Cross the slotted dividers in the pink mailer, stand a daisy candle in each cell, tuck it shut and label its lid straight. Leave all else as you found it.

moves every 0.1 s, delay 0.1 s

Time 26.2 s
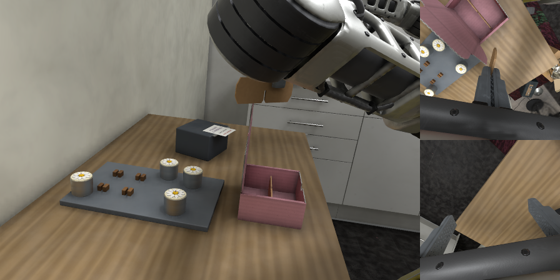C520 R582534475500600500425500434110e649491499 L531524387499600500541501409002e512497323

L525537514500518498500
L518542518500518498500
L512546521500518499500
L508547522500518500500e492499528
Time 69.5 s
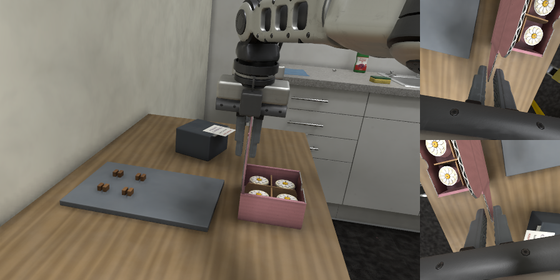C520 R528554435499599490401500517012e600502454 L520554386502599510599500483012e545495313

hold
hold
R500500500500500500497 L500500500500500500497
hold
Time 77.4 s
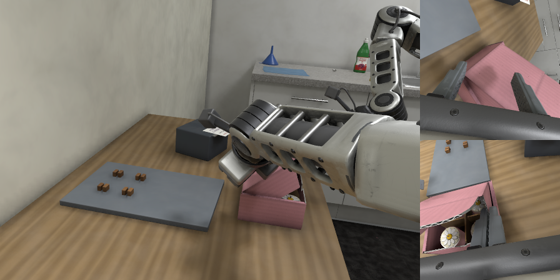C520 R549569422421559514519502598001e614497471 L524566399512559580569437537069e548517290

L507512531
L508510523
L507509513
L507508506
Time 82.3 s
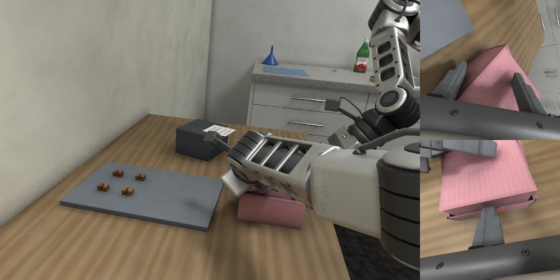C520 R555575405440579510517500598000e605491456 L528578412515557581571437531069e544527302

hold
hold
R510496498 L501504498499502504500
R519493497500501501500 L502505497500505507500
R521491504496502502500e512493511 L503507496501506508500
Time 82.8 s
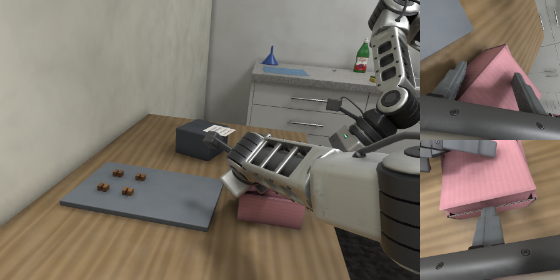C520 R557574404440579510517500598000e605490456 L527578412514557581573438530069e544527302

R516492513491503503510 L503510496500506507500
R510493522487505504507 L503511496499505506500
R504494527485506504500 L504513495498504505500
R499494531484506505500e544512540 L504514495
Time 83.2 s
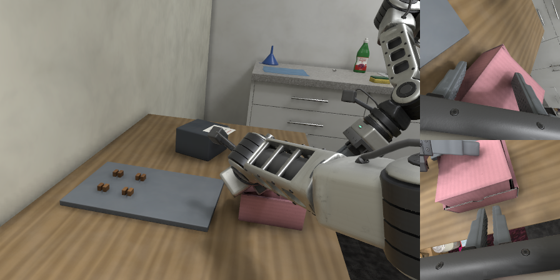C520 R564571410437577504522513597010e613490467 L528578412514555582579444524070e545529301

R496495534484506506505e548516538 L503513495
R491497538484506506500e552528537 L501505494496503502500
R487499540484506505503e550533530 L498494492
R486500535484506505500 L494481491
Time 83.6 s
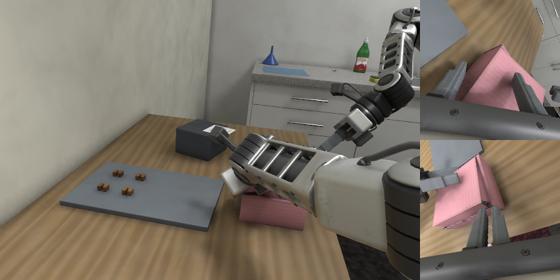C520 R562568424431572491529538588008e633498485 L528577411515555582580445523069e545529301

R488500528484506505500 L494472492498500502496
R489499524484506506500 L497480494495496500500
R488500524483507506505 L500492495490492498494
R488501524483507505500 L502497495487490498500e499464506
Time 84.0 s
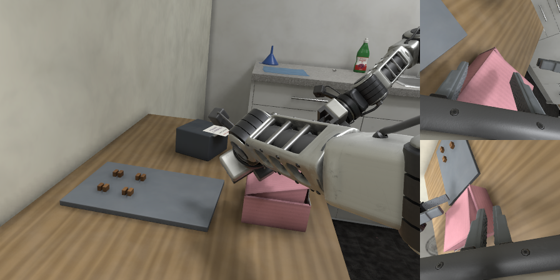C520 R555568437426564481533560573011e648508492 L527569407513560579581447527065e545521298

R487501524484506505500 L503499494486489498494e500463508
R487501525484506506500 L503499493486488497500
R486501525484506506504 L504499493486488497493
R486501526484506506500 L504499493486488497500
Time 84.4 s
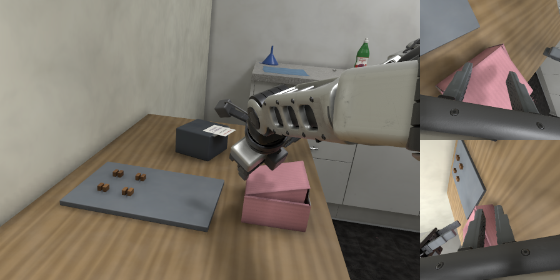C520 R549569448419553473534579551016e653514494 L528568405504574567572451549053e545507301

R485501526484506506503 L505499492486488497494
R485502527484506505500 L505499492486489497500
R485501528484506505500 L505498492486489497494
R484501528484507505500 L504498492486488497500
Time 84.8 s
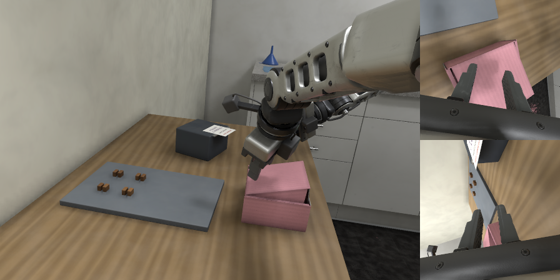C520 R542569459413539469532591527023e653519494 L530568402498586551559460570040e546496308

R484502528484507506504 L505498492486488497494
R484502528485506506500 L506498492486489497500
R485502526486505505500e488511497 L506498492486489497494
R489501520489504503500e490510498 L506498492486488497500
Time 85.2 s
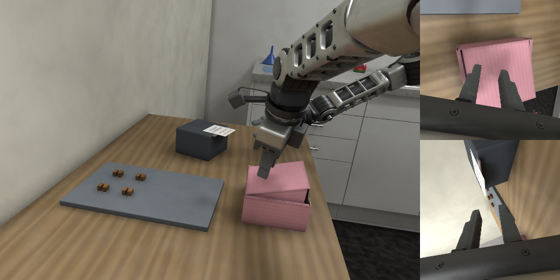C520 R535570471408525469526597501027e649523493 L533567398496595531543474586028e548488315

R493501513492503502500e494506498 L506498492486489497495e506489519
R496499507496502502500e496503499 L506497492487489497500e503494517
L506497492488490497497e501499513
L505499494490493498500e500503510
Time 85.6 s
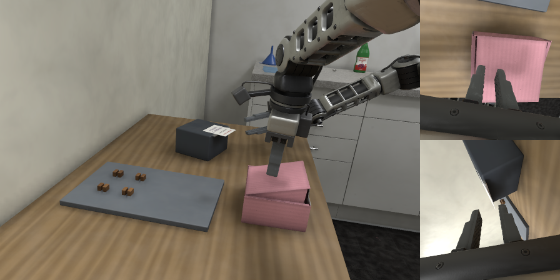C520 R531570477406518471522597487027e646526492 L535565395497599511526491596017e550484323

L503498497494495499500e501500508
hold
L500500499499499500500
hold
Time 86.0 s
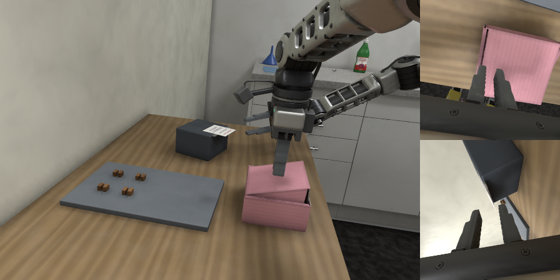C520 R531570477406518471522597487027e646526492 L537565393500600500518500598014e550484327

hold
L508501506
L517502513500499500500
L524504518500498500500
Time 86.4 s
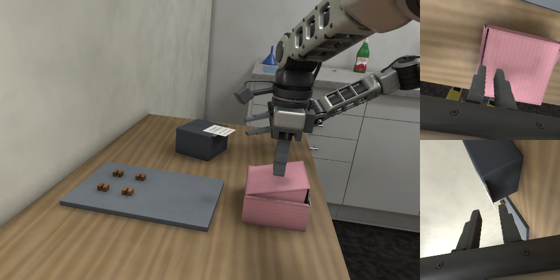C520 R531570477406518471522597487027e646526492 L538565394500600500518500598014e550484328

L527506520500498500500
L523508517
L515509512
L507506506
